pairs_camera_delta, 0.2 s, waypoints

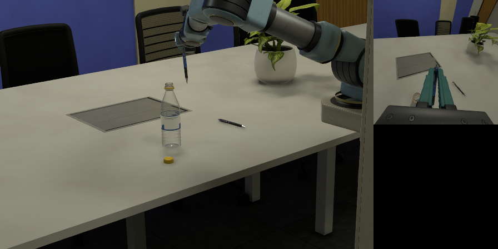R -10 -250 1983, -13 6 99, 99 -9 14, 9. Camera 689, -3 -95 -30

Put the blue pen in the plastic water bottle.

position x=-16 y=-10 z=-9 rotation rx=+6.3 ry=-7.3 rz=-0.7 grip=-9
